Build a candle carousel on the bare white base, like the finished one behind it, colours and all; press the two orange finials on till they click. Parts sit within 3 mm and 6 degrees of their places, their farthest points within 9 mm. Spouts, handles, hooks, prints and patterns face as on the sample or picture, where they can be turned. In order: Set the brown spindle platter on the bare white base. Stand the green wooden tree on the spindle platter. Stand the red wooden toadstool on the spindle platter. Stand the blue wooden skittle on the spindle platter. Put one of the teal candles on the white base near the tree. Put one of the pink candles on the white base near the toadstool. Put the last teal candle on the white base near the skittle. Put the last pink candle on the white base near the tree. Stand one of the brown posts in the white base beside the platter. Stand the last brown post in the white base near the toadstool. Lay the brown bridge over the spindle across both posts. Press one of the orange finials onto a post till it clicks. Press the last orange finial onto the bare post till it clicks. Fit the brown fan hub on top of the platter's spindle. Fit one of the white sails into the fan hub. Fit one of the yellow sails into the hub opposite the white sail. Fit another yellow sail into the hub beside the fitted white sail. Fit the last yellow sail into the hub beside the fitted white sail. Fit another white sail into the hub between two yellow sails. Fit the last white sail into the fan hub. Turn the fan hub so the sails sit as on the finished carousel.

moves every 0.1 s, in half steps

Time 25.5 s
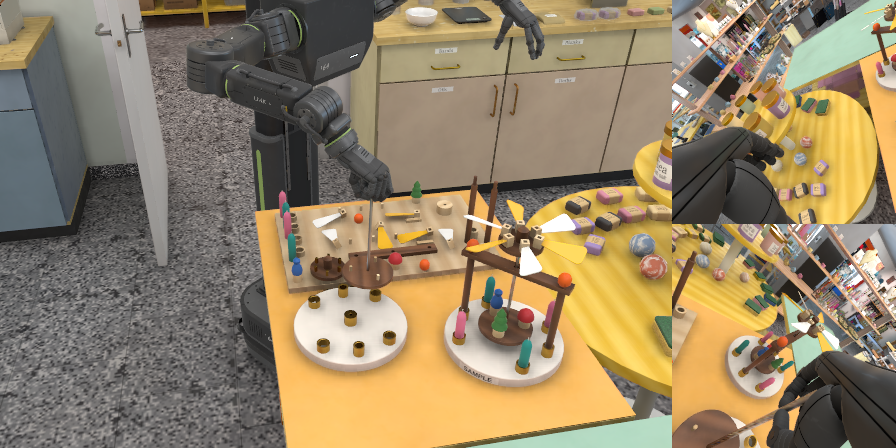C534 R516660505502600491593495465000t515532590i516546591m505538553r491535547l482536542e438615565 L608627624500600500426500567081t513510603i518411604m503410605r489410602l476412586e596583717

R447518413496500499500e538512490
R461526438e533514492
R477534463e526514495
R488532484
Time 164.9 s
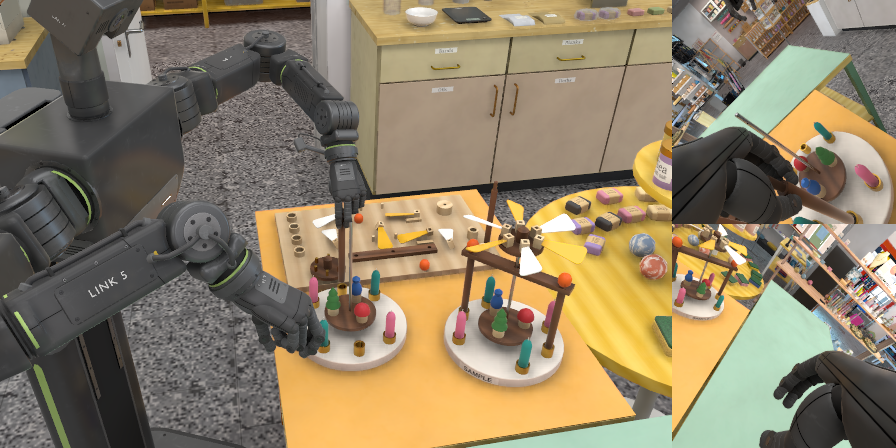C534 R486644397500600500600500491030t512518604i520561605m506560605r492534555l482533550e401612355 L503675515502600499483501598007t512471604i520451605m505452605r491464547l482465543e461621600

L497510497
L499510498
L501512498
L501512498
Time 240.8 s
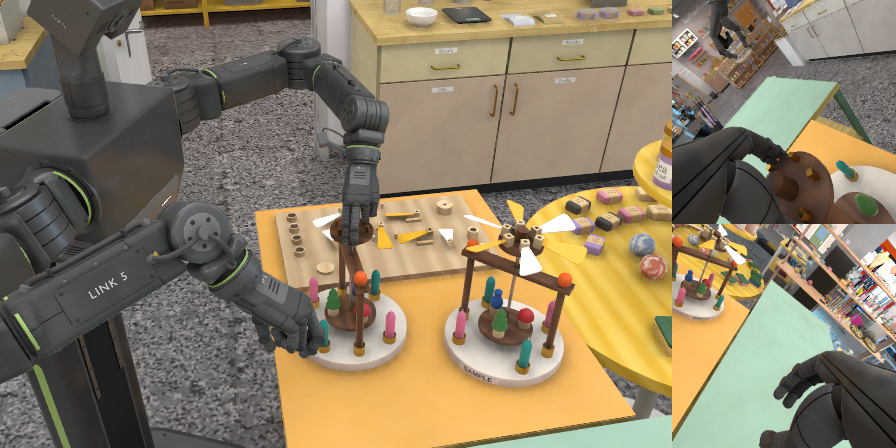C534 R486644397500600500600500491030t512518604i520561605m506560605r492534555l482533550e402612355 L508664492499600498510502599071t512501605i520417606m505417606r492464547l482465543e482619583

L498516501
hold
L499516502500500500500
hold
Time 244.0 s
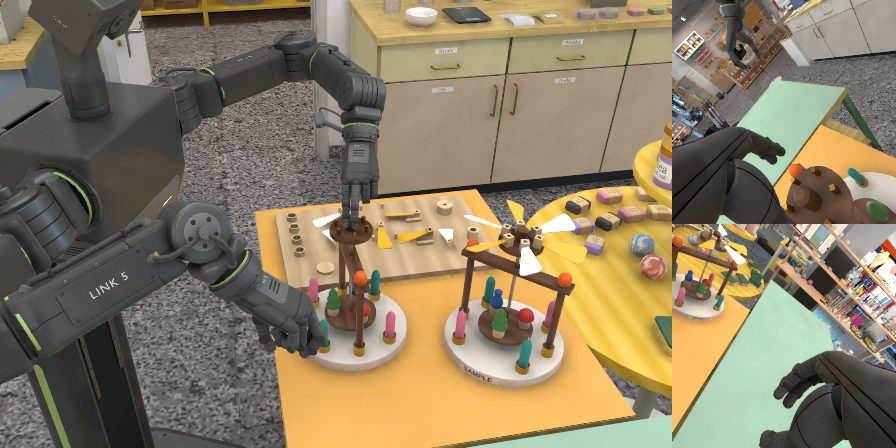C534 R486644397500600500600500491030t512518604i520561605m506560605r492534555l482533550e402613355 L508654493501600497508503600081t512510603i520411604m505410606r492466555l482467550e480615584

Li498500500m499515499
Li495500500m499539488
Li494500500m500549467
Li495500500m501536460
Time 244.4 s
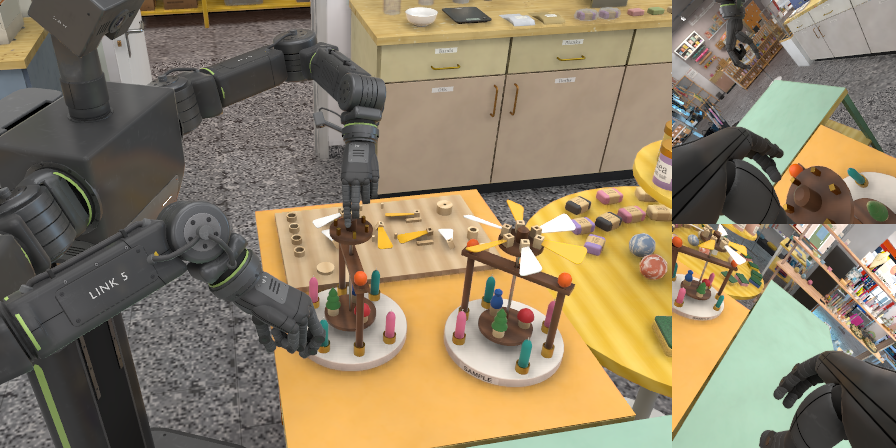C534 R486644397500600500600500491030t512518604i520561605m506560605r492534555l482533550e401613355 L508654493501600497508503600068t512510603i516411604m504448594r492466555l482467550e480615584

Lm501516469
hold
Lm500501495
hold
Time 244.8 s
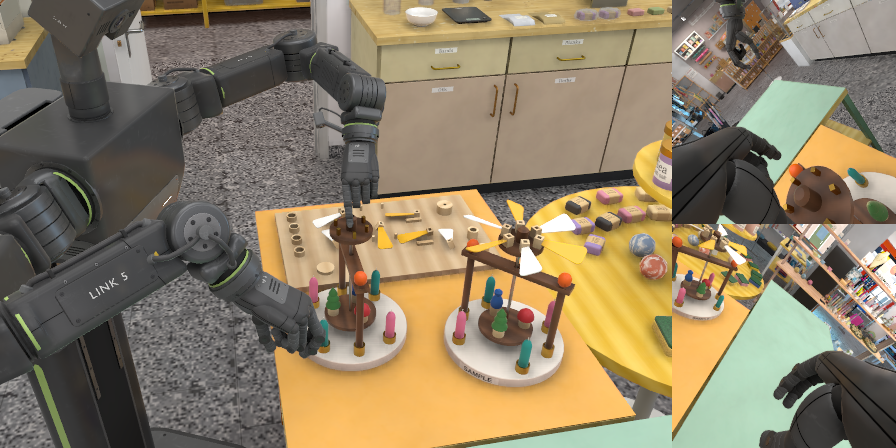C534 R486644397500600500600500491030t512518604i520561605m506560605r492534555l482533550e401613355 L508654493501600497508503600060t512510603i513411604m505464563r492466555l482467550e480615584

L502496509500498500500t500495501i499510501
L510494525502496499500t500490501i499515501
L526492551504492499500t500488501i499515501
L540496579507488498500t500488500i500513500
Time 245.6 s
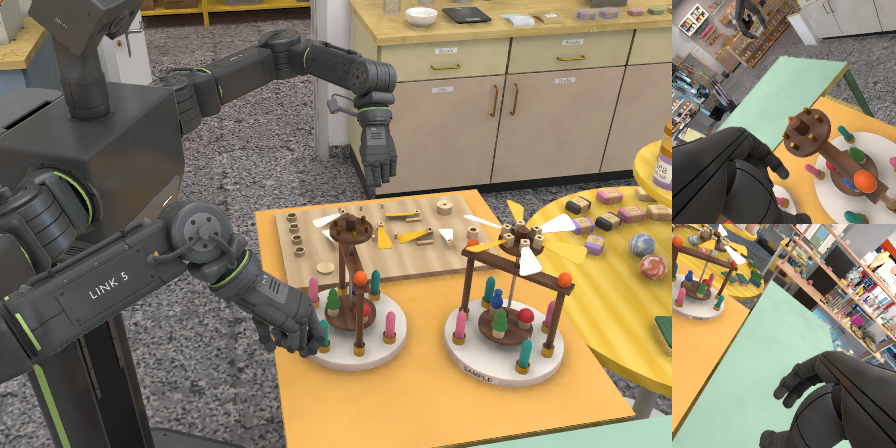C534 R486644397500600500600500491030t512518604i520561605m506560605r492534555l482533550e401613355 L518656516504600504495496600022t512486605i512439605m505464562r492466555l482467550e472618593

L507560620516478496500t500494500i500502500
L493570616515478498500t500495499i501510498m500500499
L486576612515480498500t500499500i500502500m500499500
L480582611515480498500t500497500i500503500
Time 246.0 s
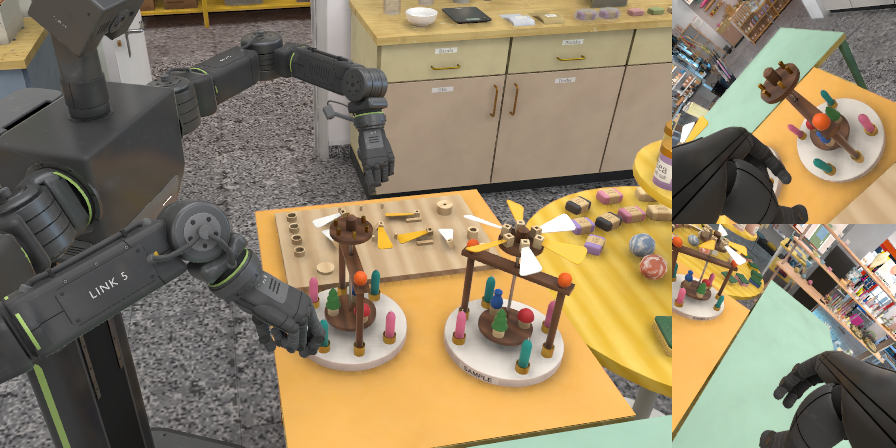C534 R486644397500600500600500491030t512518604i520561605m506560605r492534555l482533550e401613355 L518668535504599512483489598014t513481604i513444605m505463562r492466555l482467550e460621601

L479582608515480498500t501487497i501510497m500500499r500500499l500500499
L479582608516480496500t500499500i500499500m500500501r500500501l501500500
L479582608515480498500t500501500l500500501
L478582610515480498500m500500501l500500501
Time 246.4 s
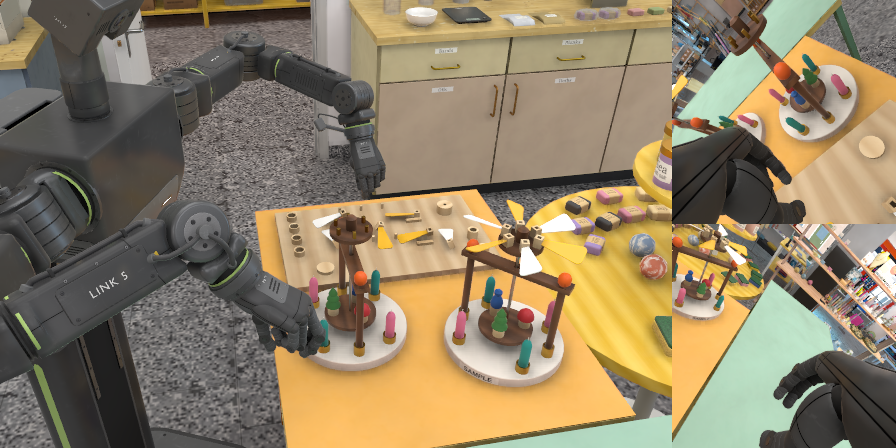C534 R486644397500600500600500491030t512518604i520561605m506560605r492534555l482533550e402613355 L515681553504598520472482594011t513478604i513444605m505463563r492466556l482467550e449623606

L476582610513480497500
Re502500499 L476582610513480497500e448508515
L474582609513482497500
L472580609511484497500
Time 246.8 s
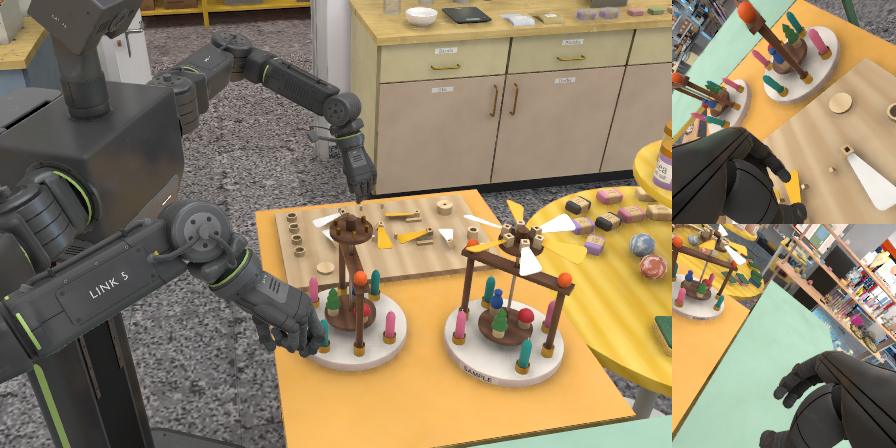C534 R486644397500600500600500491030t512518604i520561605m506560605r492534555l482533550e402613355 L512695571503596527462476589013t513479604i513443605m505463562r492466556l482467551e440624608

L467580605509488498500
L464578602
L466572588
L474564565
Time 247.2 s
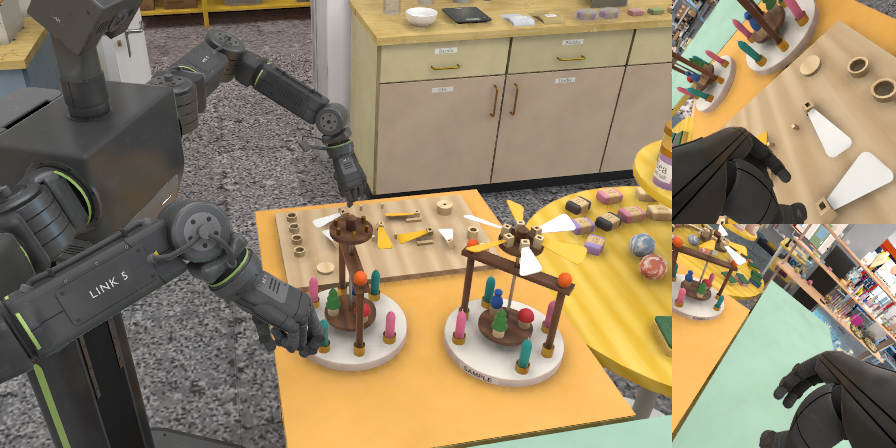C534 R486644397500600500600500491030t512518604i520561605m506560605r492534555l482533550e402613355 L507707586502595530458474587013t513479604i513443605m505463562r492466556l482467551e435624609

L483548541
L490528520
hold
hold
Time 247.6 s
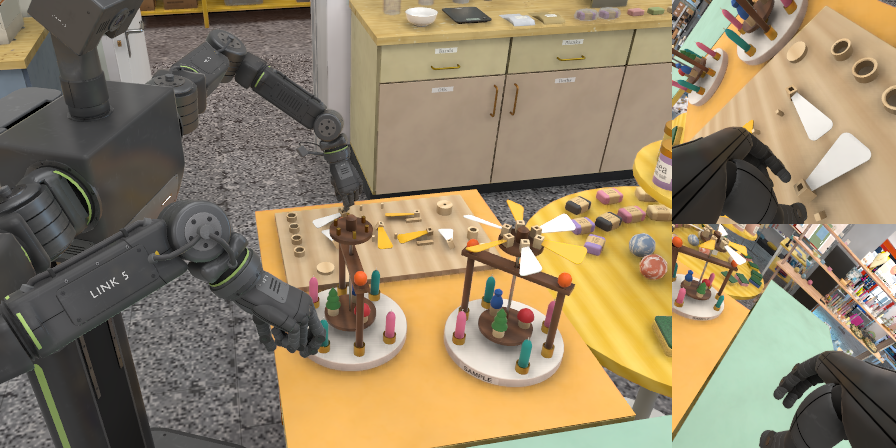C534 R486644397500600500600500491030t512518604i520561605m506560605r492534555l482533550e402613355 L505712590502595530458473587013t513479604i513443605m505463562r492466556l482467551e435624609

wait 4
L499498498
hold
L499498498
hold
hold
L498510499504498501500
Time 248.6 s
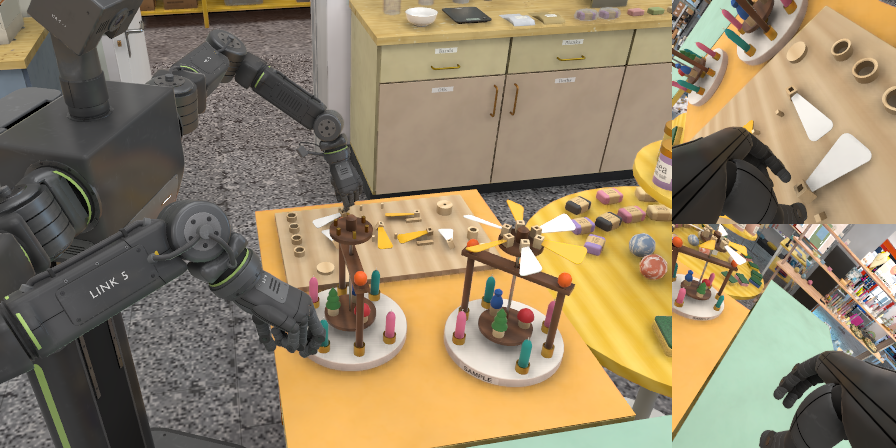C534 R486644397500600500600500491030t512518604i520561605m506560605r492534555l482533550e402613355 L505712590502595530458473587013t513479604i513443605m505463562r492466556l482467551e435624609

L498522499508496500500
L498532499
L498532499506498500500
L498522499
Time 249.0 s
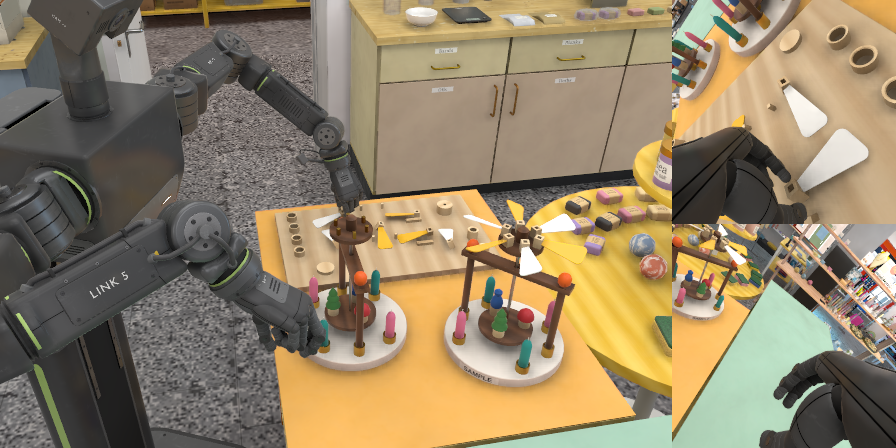C534 R486644397500600500600500491030t512518604i520561605m506560605r492534555l482533550e402613355 L505717590501594534457470585013t513479604i513443605m505463562r492466556l482467551e438625608

hold
hold
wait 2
L498500499t500496500i500504500
hold
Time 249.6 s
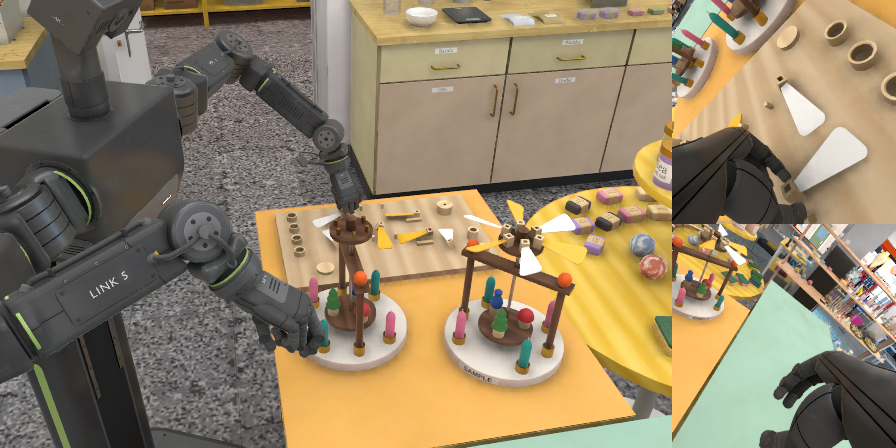C534 R486644397500600500600500491030t512518604i520561605m506560605r492534555l482533550e402613355 L505718590501594535457469585012t513478604i513443605m505463562r492466556l482467551e439625608

L498502499t500496500
L498502499t500497500i500504500
L498502499t500497500i500504500
L498502499t500497500i500504500
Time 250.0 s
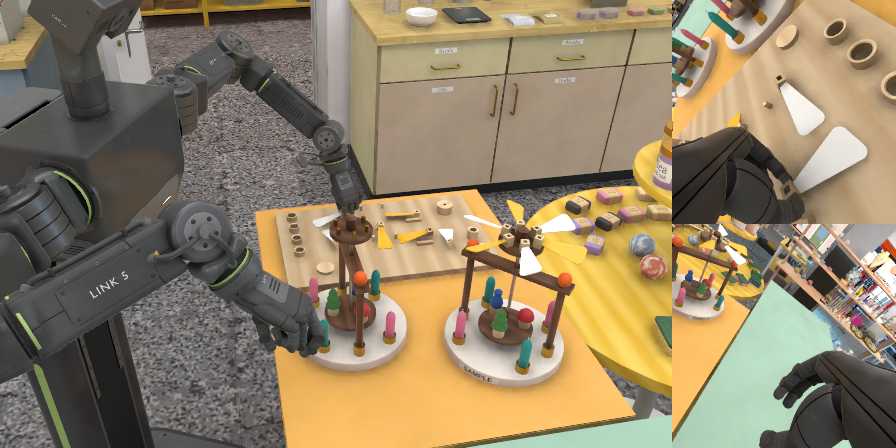C534 R486644397500600500600500491030t512518604i520561605m506560605r492534555l482533550e402613355 L505718590501594535457469585005t513474604i513448605m505463562r492466556l482467551e439625608

Lt500497500i501504500
Lt500497499i500503499r500500499l500500499
Lt501491497i502509497m500500498r500500498l500500498
Lt502484494i503514494m500500497r500500497
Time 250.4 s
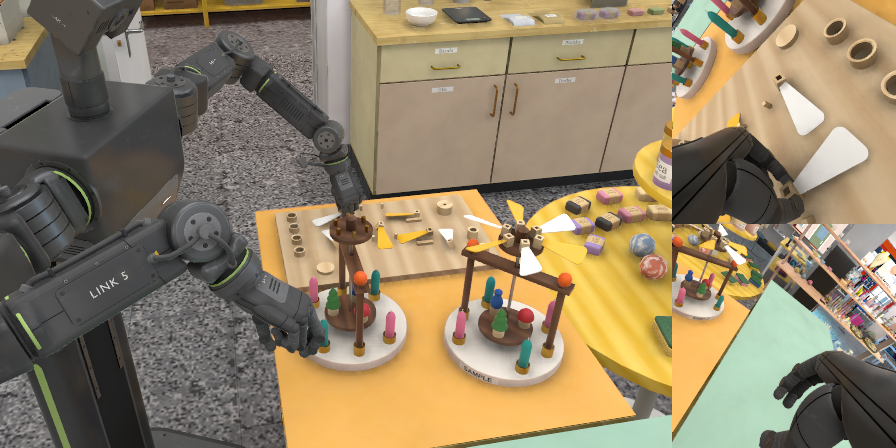C534 R486644397500600500600500491030t512518604i520561605m506560605r492534555l482533550e402613355 L505719590501594535457469585004t513473604i513450605m505463562r492466555l482467550e440625608

Lt502484494i503515494l501500498
Lt502484495i502516494m500500497r500500498l501499498
L498490499m500500497r500500498
L498472501r500500498l500500498
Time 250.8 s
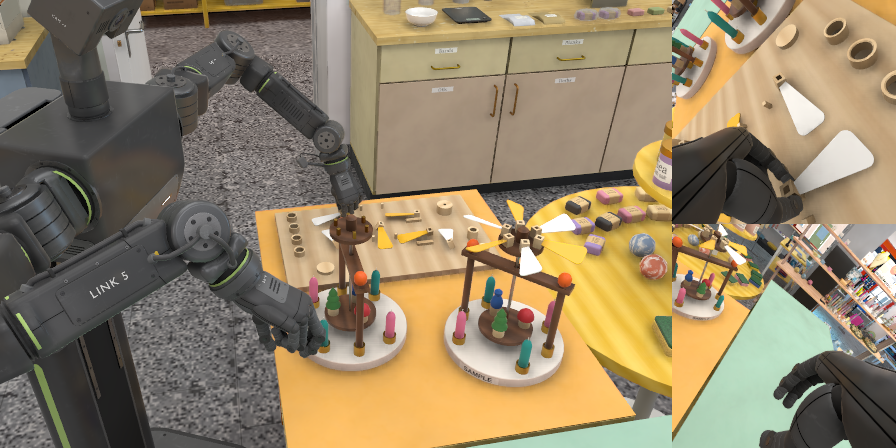C534 R486644397500600500600500491030t512518604i520561605m506560605r492534555l482533550e402613355 L505719590501594535457469585002t512472604i514451605m505463558r492466552l483466547e439625608

L498452493m500500497r500500498l500500498
L495436482498500499500
L492424461496498499500m500500498r499500498l500500498
L490414439494496498500t503484494m500500498r499500498
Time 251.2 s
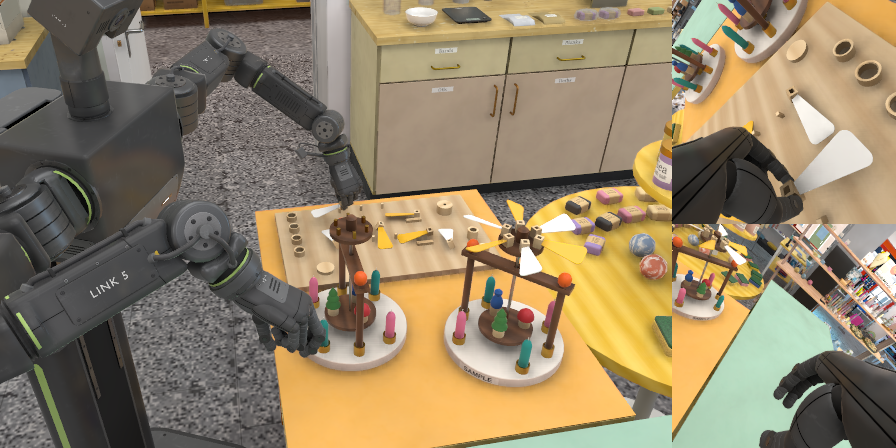C534 R486644397500600500600500491030t512518604i520561605m506560605r492534555l482533550e402613355 L505710588501594534456470585002t512472604i514451605m505463555r492466550l482466545e435624609

L487406420492494498500e466498503
L486402409492494498500e472502503
L485400405492494498500m500499498r500499499l500499499
L485400403492494498500
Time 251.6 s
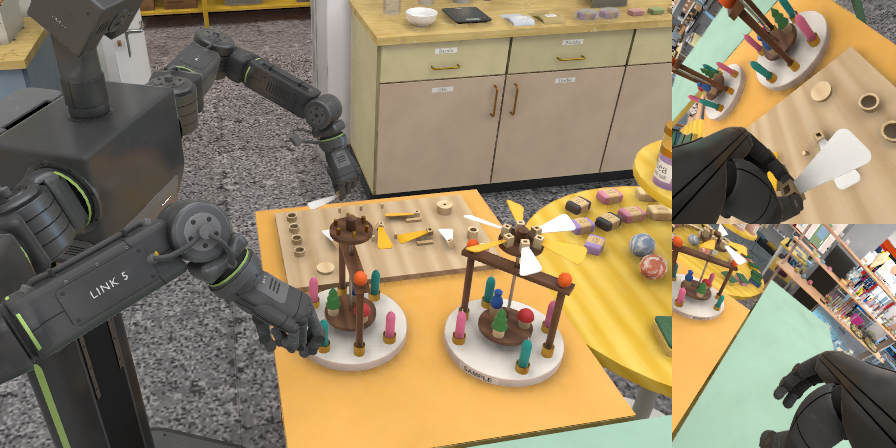C534 R486644397500600500600500491030t512518604i520561605m506560605r492534555l482533550e402613355 L503695574502595530453474585002t513472604i514451605m505463554r491466549l482466544e429623610

L483400402490494497500
L483400402490494497500
L486400401490496497500t503485495i502516493r500499499l500499499
L486402399490496497500
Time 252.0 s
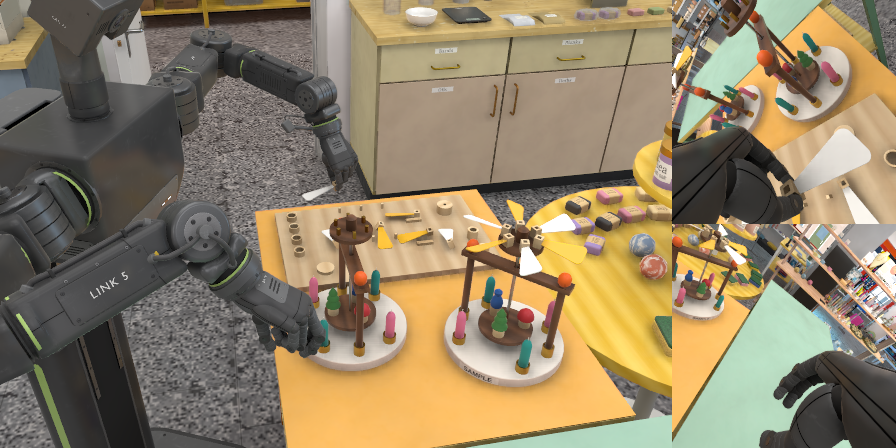C534 R486644397500600500600500491030t512518604i520561605m506560605r492534555l482533550e402613355 L501678558502597526450479584003t513472604i514451605m505462552r492465548l482465543e430623610

L489406395490494497500
L493412390490494497500
L498420385488494497500
L503426383488494497500
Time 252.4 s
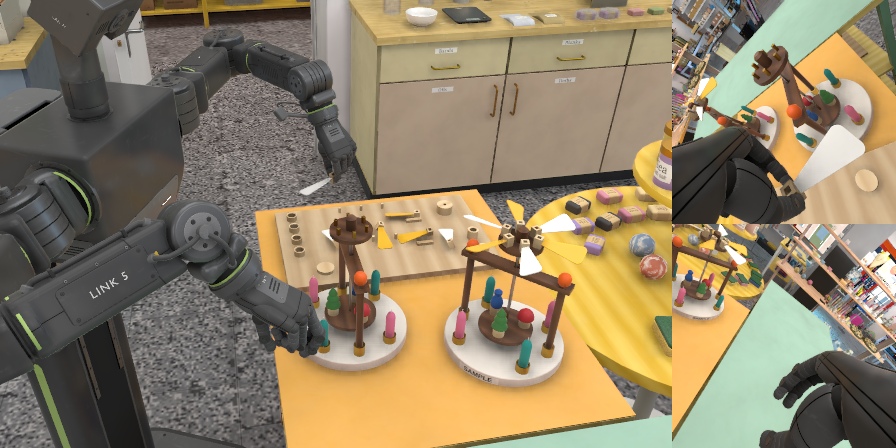C534 R486644397500600500600500491030t512518604i520561605m506560605r492534555l482533550e402613355 L500664540503598521447484583003t514472604i513451605m505462552r492465547l481465543e440622608

L504432379487492494500
L505438375487492494500
L504448371487492494500t501484494i503514494r500499500e618474441
L503458368487492494500e618470431
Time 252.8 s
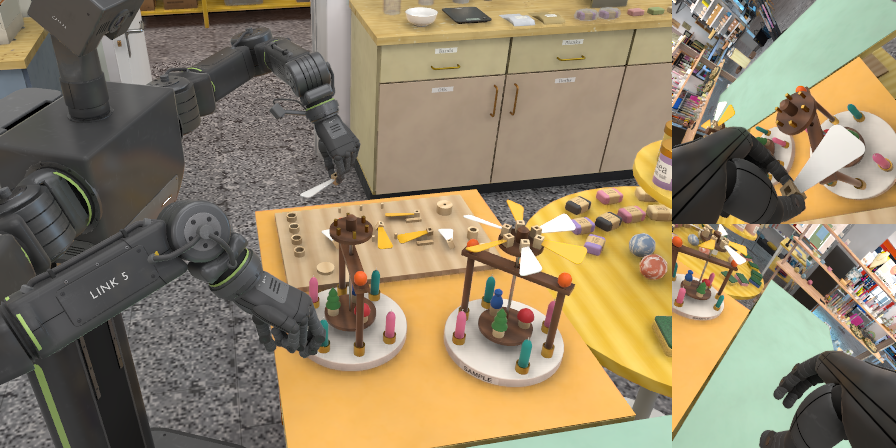C534 R486644397500600500600500491030t512518604i520561605m506560605r492534555l482533550e402613355 L501654520505599515443490582003t514472604i514451605m505462552r492464547l481465543e458619601

L502468366485490494500e612464423
L498476365484490491500e607468413
Re500494500 L495490374486490492500e597480412
L495504391486492492500e580492420
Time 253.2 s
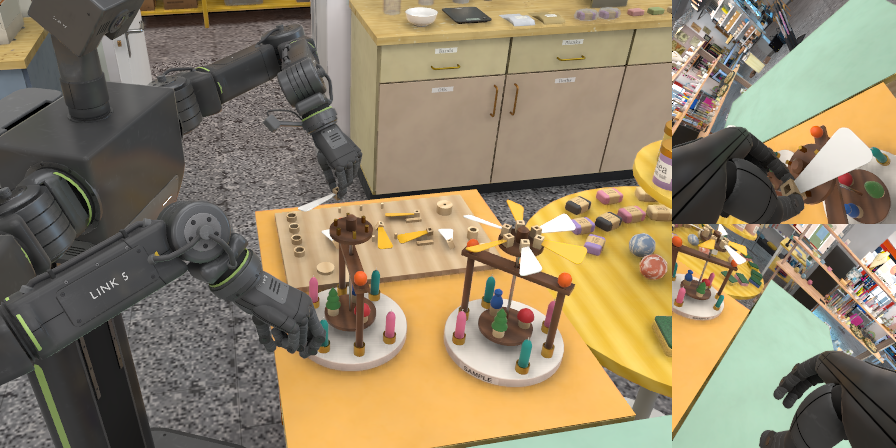C534 R486644397500600500600500491030t512518604i520561605m506560605r492534555l482533550e402613355 L502650499508599508439498579003t514472604i515451605m505462552r492464547l481465543e476614588

L495520420489494495500
L497532449
L498534477
hold
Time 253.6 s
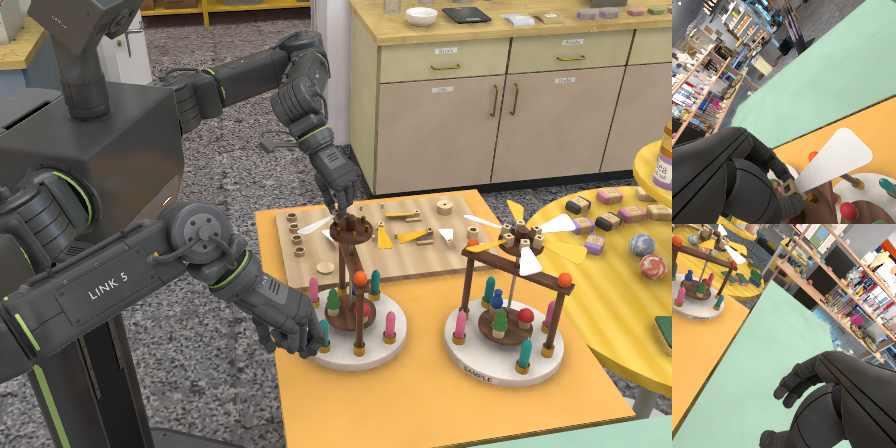C534 R486644396500600500600500491030t512518604i520561605m506560605r492534555l482533550e401612355 L502654488510599504437503577002t514472604i515451605m505462552r492464547l481465543e484615580

hold
hold
hold
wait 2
L498500501
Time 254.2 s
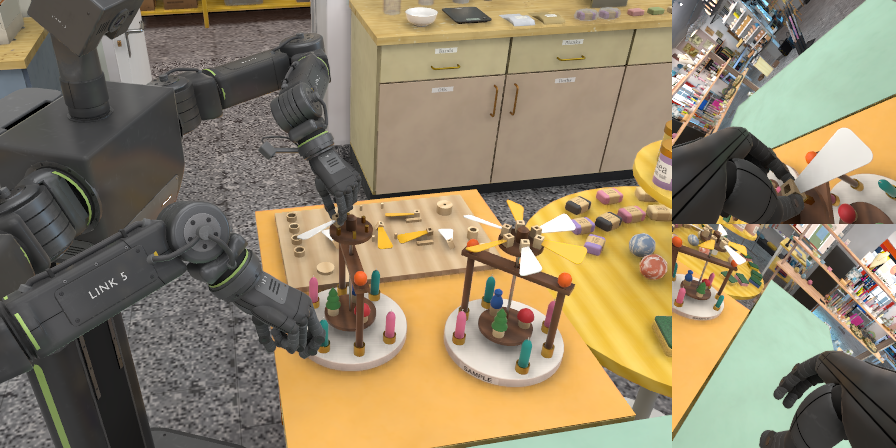C534 R486644397500600500600500491030t512518604i520561605m506560605r492534555l482533550e401612355 L502655487510599504437503577002t514472604i515451605m505462552r492464547l481465543e484616580

L497500503
hold
hold
Lt503485494i501516493
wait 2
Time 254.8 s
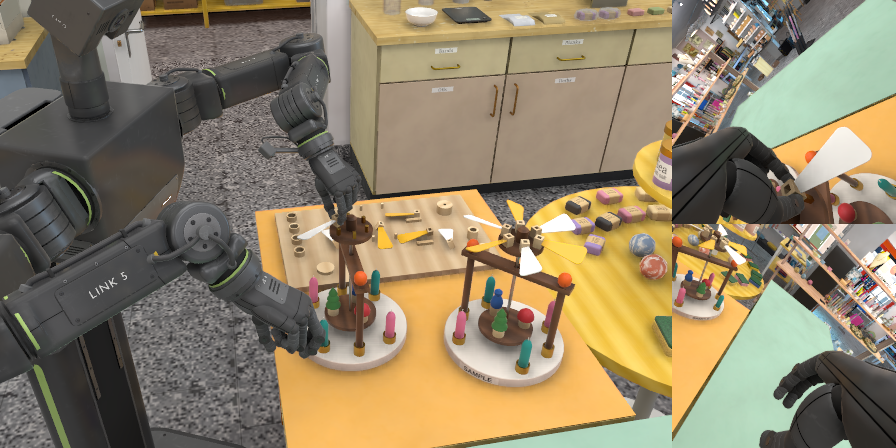C534 R486644397500600500600500491030t512518604i520561605m506560605r492534555l482533550e401612355 L502655488510599504437503577003t514472604i515451605m505462552r492464547l481465543e484616580

L498502501498496499500
L498504501499494498500
L497506503499490498500
L497508503499490498500
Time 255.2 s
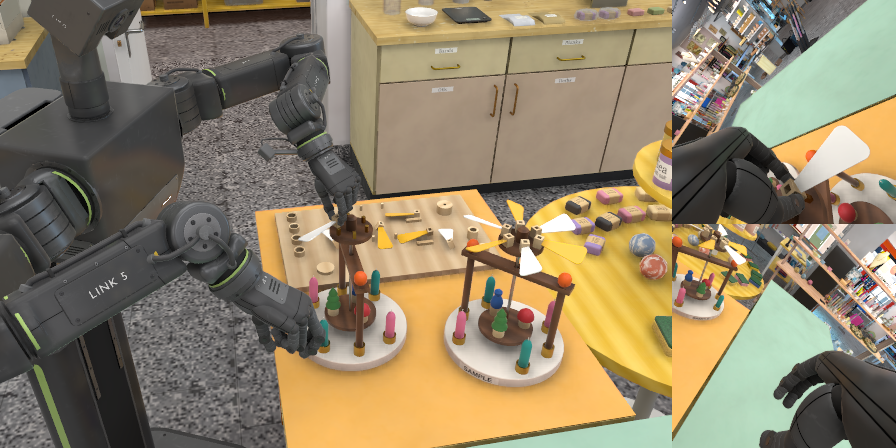C534 R486644397500600500600500491030t512518604i520561605m506560605r492534555l482533550e401612355 L502656488511599504434504575003t515472604i515451605m505462552r492464547l481465543e484616580

L498506501
L499506502
L500506500
L502506501
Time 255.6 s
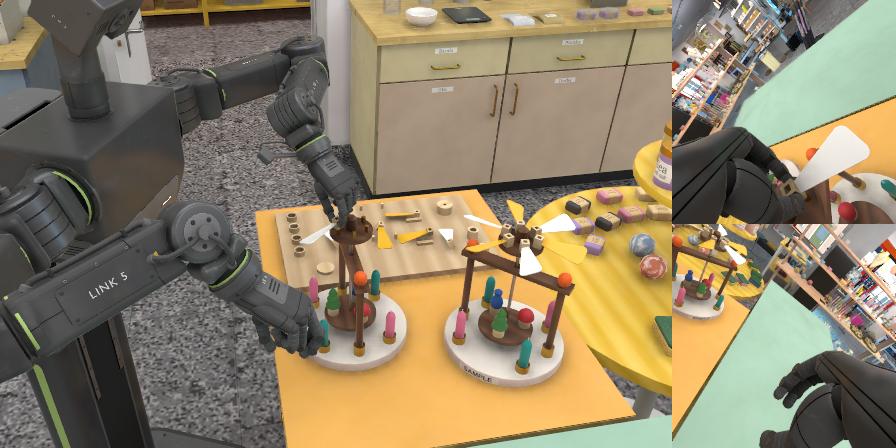C534 R486644397500600500600500491030t512518604i520561605m506560605r492534555l482533550e401612355 L502657488511599504432505573003t515472604i515451605m505462552r492464547l481465543e484617580

L500506500
L499506502
L498506501
L498506501
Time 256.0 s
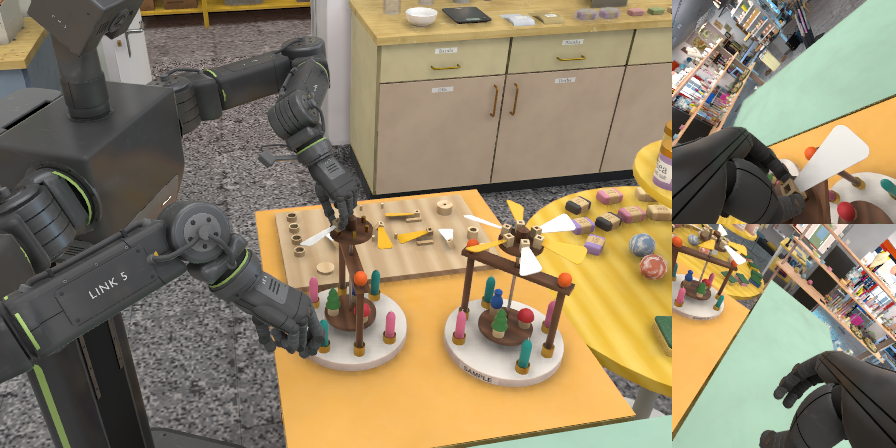C534 R486644397500600500600500491030t512518604i520561605m506560605r492534555l482533550e401612355 L502658488511599504432505573003t515472604i515451605m505462552r492464547l481465543e484618580

hold
hold
hold
L499502502501506502500t503482493i502518492
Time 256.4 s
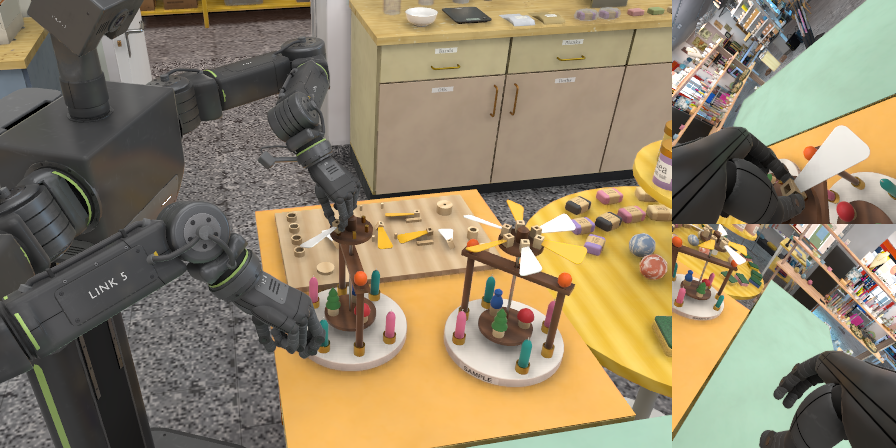C534 R486644397500600500600500491030t512518604i520561605m506560605r492534555l482533550e401612355 L502659488511599504432505573003t515472604i515451605m505462552r492464547l481465543e485618579

L499504502501512502500t503478491i502521490
L501508502498512506500
L501512504496508507500i504521490
L499514504
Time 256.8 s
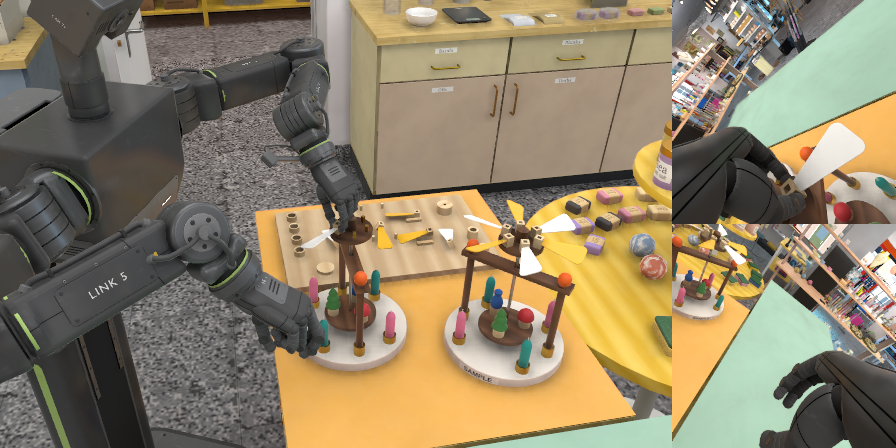C534 R486644397500600500600500491030t512518604i520561605m506560605r492534555l482533550e401612355 L502660488509600503436503577002t515471604i514451605m505462552r492464547l481465543e484619581

L499516504
L499516502
L499516502
hold
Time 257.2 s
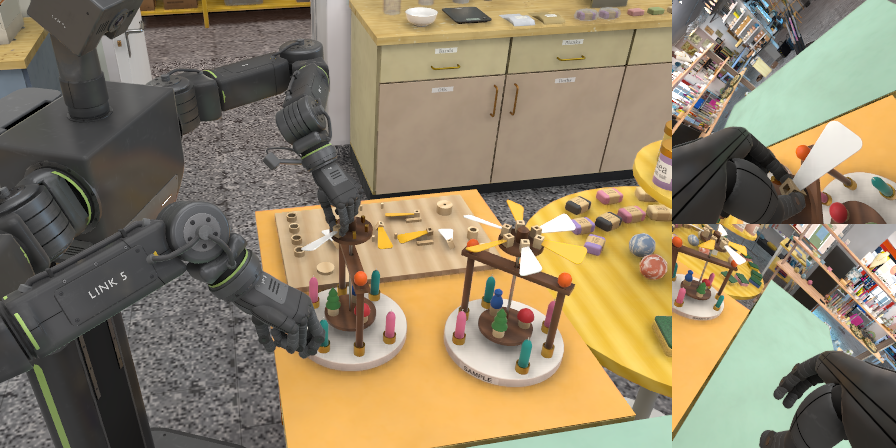C534 R486644397500600500600500491030t512518604i520561605m506560605r492534555l482533550e401612355 L502662488508600502437504577002t516471604i514451605m505462552r492464547l481465543e483620581

L499508502
L499504502
L499500502
Lt501479491
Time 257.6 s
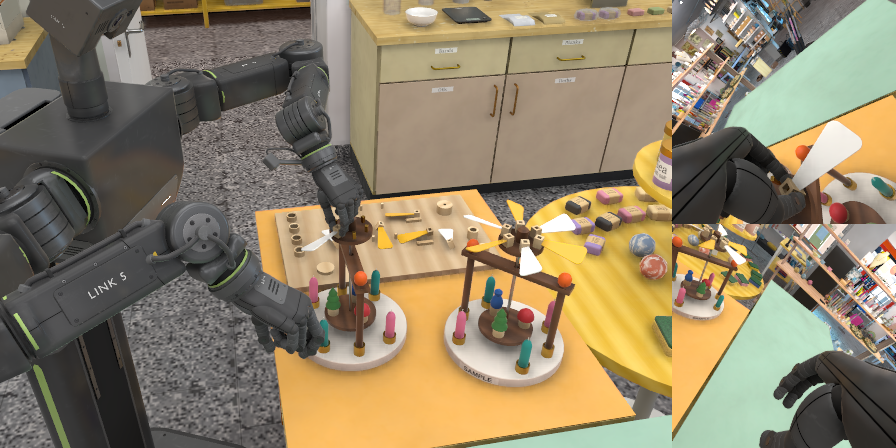C534 R486644397500600500600500491030t512518604i520561605m506560605r492534555l482533550e402612355 L502662488508600502437504577002t516471604i514451605m505462552r492464547l481465543e483620581

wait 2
L498500501t500484494i502517493
L499498502t500494498i501506498
Lt500501500i501500500
L499498502i501499500
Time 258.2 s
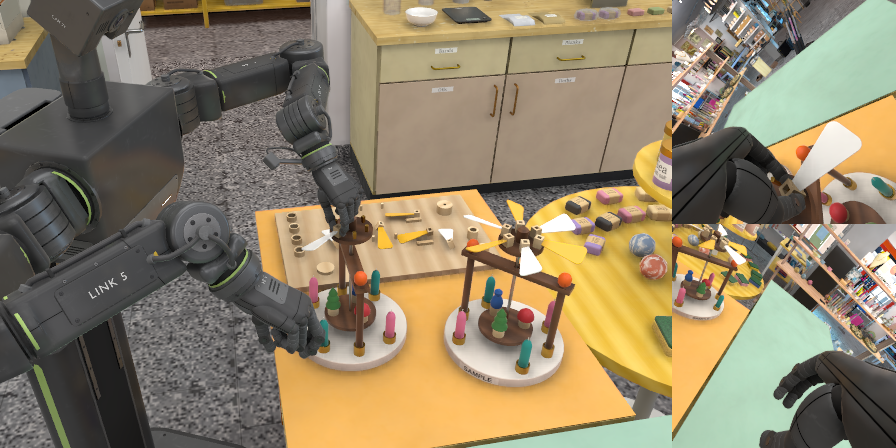C534 R486644397500600500600500491030t512518604i520561605m506560605r492534555l482533550e401612355 L502661488507600502437503577004t515472604i513450605m505462552r492464547l481465543e483620581

Lt500502500i500498500
Li500498500
L498498501t501502500
hold
Lt499501500i499499500m500501503r500501502l500501502
Lt498501500i499498500m500501506r500502503l500501503
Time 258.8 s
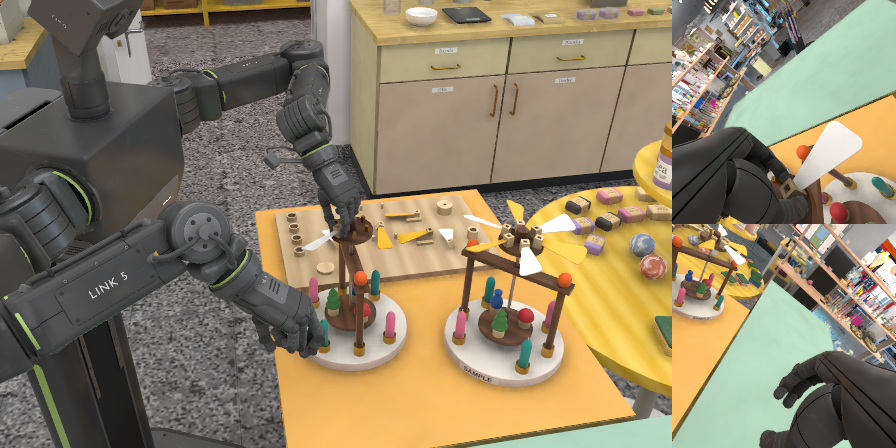C534 R486644397500600500600500491030t512518604i520561605m506560605r492534555l482533550e401612355 L502661488507600502437503577008t516475604i514447605m505462553r492464547l481465543e483620581

L498498501498494501500t497497500i500504500m500501510r500502508l501502507
L496494501498484506500i500504500l501502506
L496494501498480508500i500505500
L496496501t500501501i500501500
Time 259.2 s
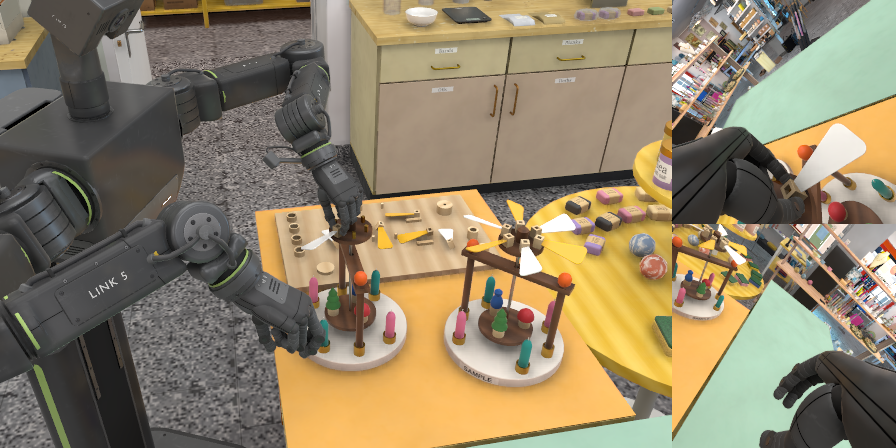C534 R486644397500600500600500491030t512518604i520561605m506560605r492534555l482533550e401612355 L502661488505600501432502573005t513474604i513449606m505464562r492466555l482467550e484619580

L498500501t500496499i501505498m500500499
L498502501499496502500t501490497i502510496m500500497r500500498l500500498
Lt501486495i502512495l501500498
Lm500500497r500500497
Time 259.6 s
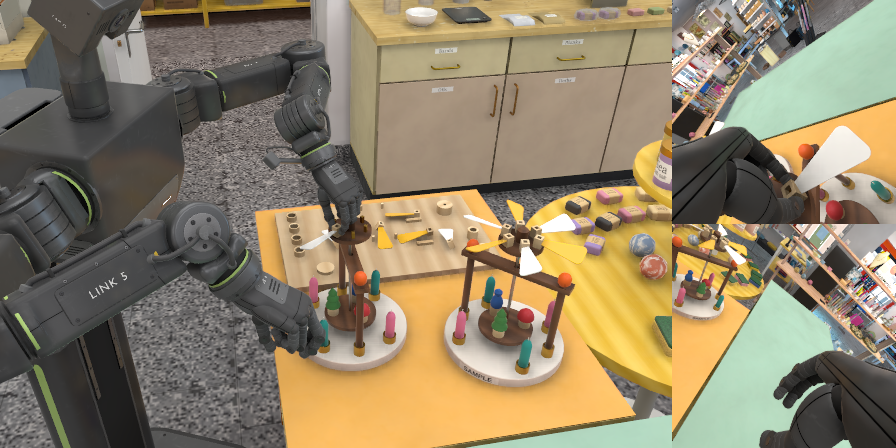C534 R486644397500600500600500491030t512518604i520561605m506560605r492534555l482533550e401612355 L502661488503600501429501571003t513473604i514451605m505463560r492466554l482467549e484620580

Lt501488496m500500497l501500498
Li502512496r500500498
Lm500500497r500500498l500500498
Lr500500498l500500498
L498500501500502500500
L498500501500512500500t502488496m500500498r500500498l500500498
